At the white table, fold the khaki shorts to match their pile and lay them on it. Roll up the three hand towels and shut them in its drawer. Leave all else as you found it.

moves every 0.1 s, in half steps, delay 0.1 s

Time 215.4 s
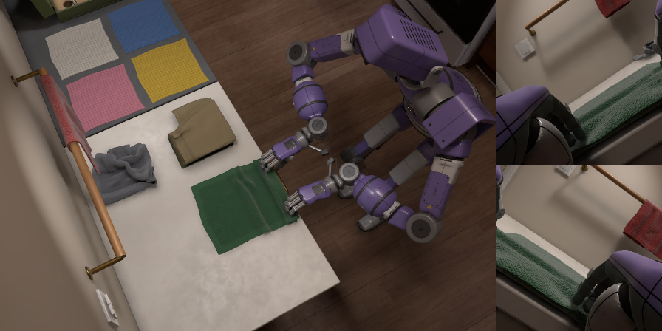C564 R522903441446578468431438464040t515519624i521575625m505575625r488575622e551868539 L541903406443578474569563536041t515481624i520425626m504425625r487425622e639868375

R509510506487500523500m500499500e517518503 L509510506487500523500
R511510505486500526500i500499500e516518499 L509510506486498526500
R509510503486500529500 L508510504486498529500i501501499
R511512505486500529500 L509512506486500529500e504520517
R511510505488500522500 L511510505488500522500i501501499m500502499
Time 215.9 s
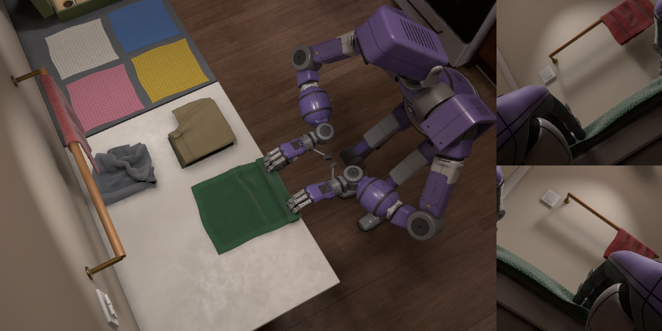C564 R524905442431560460447420472040t515519624i521575626m505575625r488575622e556873539 L542905407428560466553580528041t515481624i521425625m504425626r487425622e641874379

R511506505491500516500m499499499 L512506507491500516500
R512504507496500508500i500498499 L513504508i500502500
R513502508 L513502508499500503500
R512500507m500498500 L512500507
R509500506 L509500503i499501500m500501500
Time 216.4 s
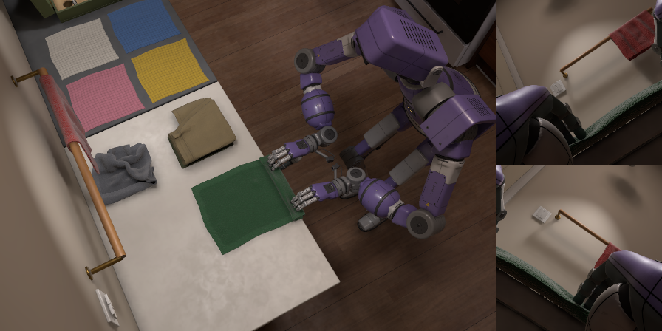C564 R527905444427553458453415475039t515519624i521574625m504574625r488575622e559875540 L545905409423553464547585525040t515481624i521426625m504426625r487425622e643876381

L506502501
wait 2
Ri500500501m500500501
Rt500503500i500498500m500497500r500497500 Lt500498500i500503500m500503500r500503500
R499498498t500505500i500496500m500495500r500495500 L497498499t500495500i500505500m500505500r500505500
Ri500495500m500494500r500495500 L497496499i500505500r500505500
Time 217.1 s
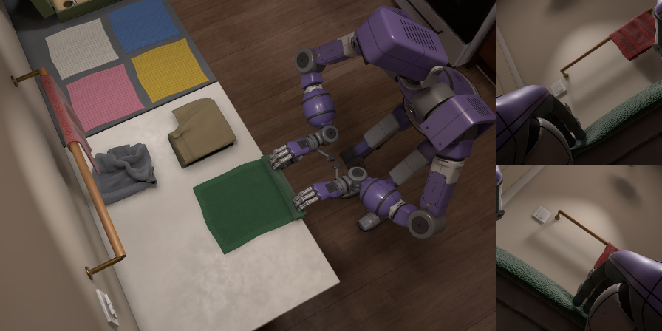C564 R528905444426553458453415475035t515522624i521572625m504572625r488572622e559875540 L546905409423553464547585525036t515479624i521428626m504428625r487427622e643876381

R499496498t500504500m500495500r500495500 L499494498t500496500i500506500m500505500r500505500
R499496498t500504500i500495500m500494500r500495500 L499496498t500496500i500506500m500505500r500505500
R499496498t500504500i500494500m500494499r500495500 L497496499i500506500m500505500r500506500
R499496498t500504500i500494500m500494499r500495500 L497496499t500496500i500506500m500505500r500506500
R497496499t500504500i500494500m500494500r500495500 L499496498t500496500i500507500m500505500r500506500
